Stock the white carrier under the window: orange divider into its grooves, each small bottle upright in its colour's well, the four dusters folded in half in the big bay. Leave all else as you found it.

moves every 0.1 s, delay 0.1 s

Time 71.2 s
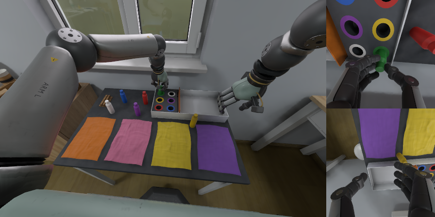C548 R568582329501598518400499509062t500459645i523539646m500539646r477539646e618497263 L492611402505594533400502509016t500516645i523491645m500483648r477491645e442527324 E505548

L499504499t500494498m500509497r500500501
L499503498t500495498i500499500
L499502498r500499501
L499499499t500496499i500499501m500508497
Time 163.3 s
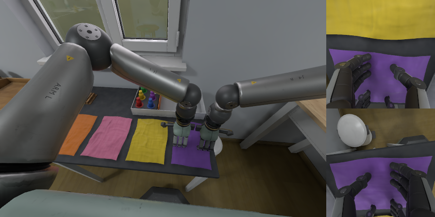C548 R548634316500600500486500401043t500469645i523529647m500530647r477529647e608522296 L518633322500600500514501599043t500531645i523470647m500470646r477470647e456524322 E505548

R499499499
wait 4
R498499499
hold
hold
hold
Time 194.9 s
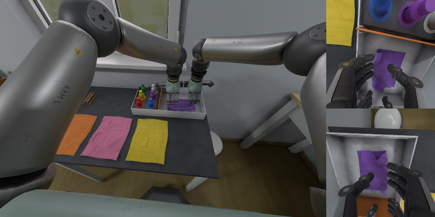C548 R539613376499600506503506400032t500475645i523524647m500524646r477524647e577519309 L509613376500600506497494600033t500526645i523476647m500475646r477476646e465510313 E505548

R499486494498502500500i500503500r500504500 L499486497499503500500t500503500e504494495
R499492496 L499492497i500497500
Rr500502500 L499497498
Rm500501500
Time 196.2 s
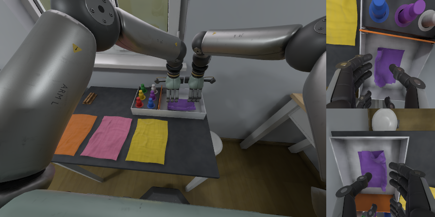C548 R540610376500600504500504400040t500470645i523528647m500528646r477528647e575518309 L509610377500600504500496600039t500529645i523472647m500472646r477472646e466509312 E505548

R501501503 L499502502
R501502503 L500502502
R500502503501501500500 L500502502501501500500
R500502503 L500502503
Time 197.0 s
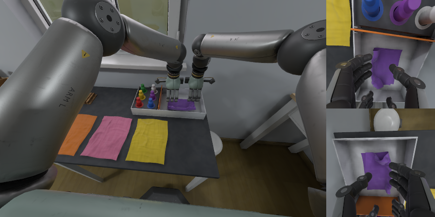C548 R541613380500600505498505400040t500470645i523528647m500528646r477528647e573521310 L510613380500600505502495600039t500529645i523472647m500472646r477472646e468512313 E505548

R501502503 L499502502
R501502503501501500500 L500502502
R501502503 L500502503
R501502503 L500502503500501499500
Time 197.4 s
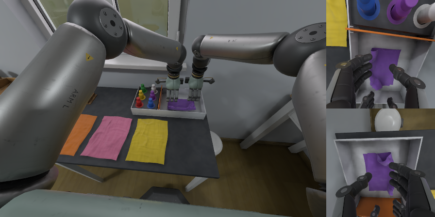C548 R541614382500600506497506400040t500470645i523528647m500528646r477528647e573522311 L510614382500600506503494600039t500529645i523472647m500472646r477472646e468514314 E505548

R501502503 L500502502
R500502503501501500500 L499502502501501500500
R500502503 L499502502
R501502503 L500501502
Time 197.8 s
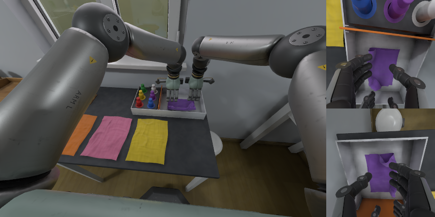C548 R542615384500600507496507400040t500470645i523528647m500528646r477528647e572523311 L510615383500600507504493600039t500529645i523472647m500472646r477472646e468516315 E505548

R501502503 L500501503
R501502503501501499500 L500502503501501500500
R501503503 L500503502
R501503503 L500502502
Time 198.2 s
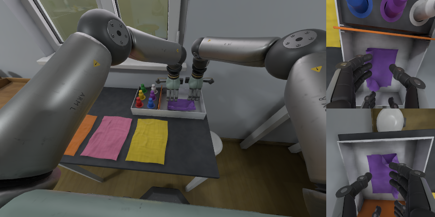C548 R543616386501600508495508400040t500470645i523528647m500528646r477528647e570525312 L510616385500600507505493600039t500529645i523472647m500472646r477472646e469518315 E505548

R501502503 L500501502
R501502503501501500500 L500501502
R500502503 L500502502501501500500
R501502504e495510503 L500502502
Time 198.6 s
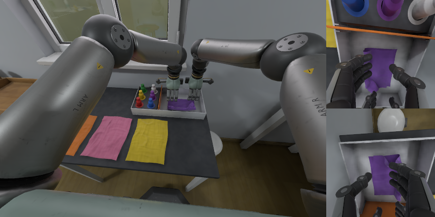C548 R543618388501600509494509401040t500470645i523528647m500528646r477528647e569526313 L510617387500600508505492600039t500529645i523472647m500472646r477472646e470520316 E505548

R501502503e494512504 L499502501
R501502503501501500500 L499501502
R500502503 L500501502
R501502503 L500501501501501499500
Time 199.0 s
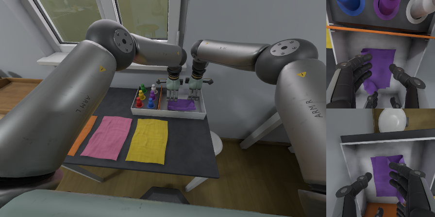C548 R544619390501600509493510401040t500470645i523528647m500528646r477528647e568529314 L511619388500600508506492599039t500529645i523472647m500472646r477472646e471522316 E505548

R501502503500501500500 L499502501
R501502503 L499502502
R501503502 L500502502
R501503502501500500500 L500501502
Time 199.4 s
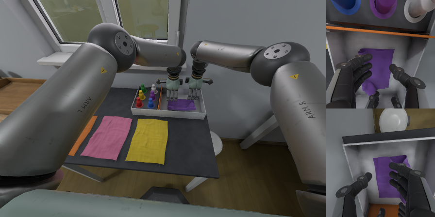C548 R544621392501600509492509401040t500470645i523528647m500528646r477528647e566531314 L511620389501600509507491599039t500529645i523472647m500472646r477472646e471524317 E505548

R501503502 L500502502501501500500
R501503502501501500500 L499502501
R500504501 L499502502
R500504500 L499502501
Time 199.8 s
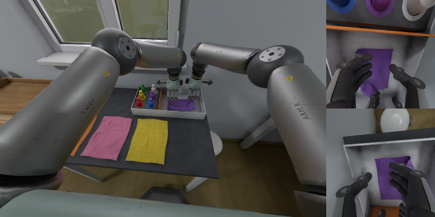C548 R545623394501599511491511401040t500470645i523528647m500528646r477528647e565533315 L511621391501600510508490599039t500529645i523472647m500472646r477472646e471526318 E505548

R500505500 L500503500
R500504499 L499503500
R500504499 L499504500
R500504499 L499503500
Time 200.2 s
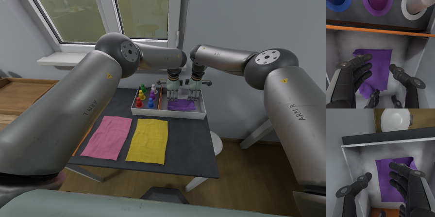C548 R545625394501599511491511401040t500470645i523528647m500528646r477528647e565535315 L511623391501600510508490599039t500529645i523472647m500472646r477472646e472528318 E505548

R500505499 L500503499
R500505499e494512502 L499503499
R500505498e494513502 L499504499
R500505498 L499504499e502511502
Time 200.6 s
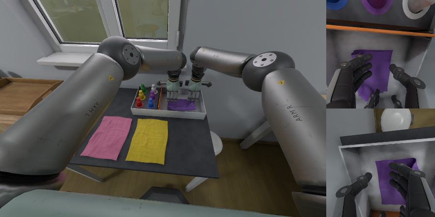C548 R545627395501599510491511401040t500470645i523528647m500528646r477528647e564537316 L511624392501600510508490599039t500529645i523472647m500472646r477472646e472529318 E505548

R500504498 L499504498e502511502
R500505497 L499505498e501511502
R500504497 L499504498e502508501
R500503496 L499504498e502508501
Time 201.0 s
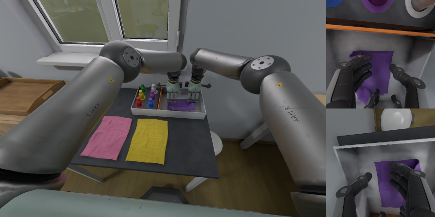C548 R545630394501599511491511401040t500470645i523528647m500528646r477528647e565539316 L511627392501600510508490599039t500529645i523472647m500472646r477472646e472532319 E505548

R500502495 L499505498e502509501
R500502495 L499504498e502509501
R499500494 L498503497e501507501
R499499493 L498502497e500505501
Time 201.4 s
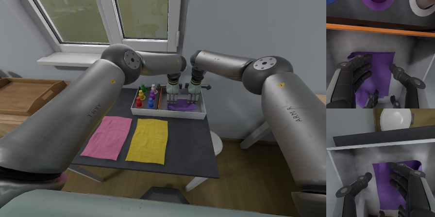C548 R545631393501599511491511401040t500470645i523528647m500528646r477528647e567539316 L511629391501600510508490599039t500529645i523472647m500472646r477472646e471534319 E505548

R499499492 L498501496e500506501
R499499492 L499501496
R499499493 L499501496
R499499493 L499501495
